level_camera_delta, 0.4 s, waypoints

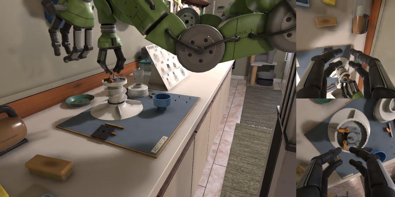R -156 175 803, 0 100 0, 83 0 55, 18, tips 18 -17 147, 18 17 147, -18 17 146, -18 -16 146. L -220 67 532, -42 88 21, -78 -47 41, 16, tips 19 16 146, 18 -16 146, -18 -16 146, -18 16 146. Base. Camera 1299, -1 36 93, 100 3 0

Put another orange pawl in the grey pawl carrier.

R553495551500523500522t500489500i500511500m500511500r500488500 L501500501500500500501t500499500i500500500m500500500r500500500 B500500500
